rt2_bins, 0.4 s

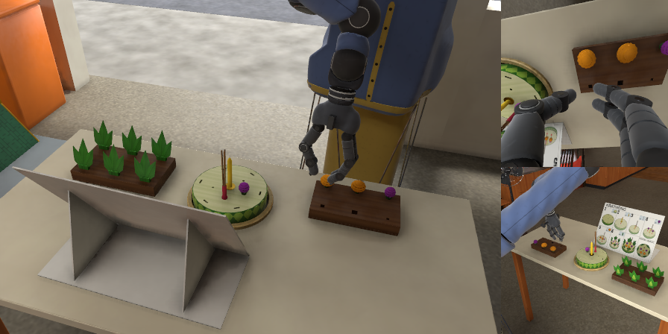R 653 97 918, 23 1 -97, -7 100 0, 28, tips 0 -26 177, 15 25 178, -15 25 178. Base. Camera 1451 359 1542, -69 -41 -60, -52 85 2

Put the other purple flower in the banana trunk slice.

0 101 173 126 129 127 184 208 128 128 128 128 128 128 128 128 128 128 128 128
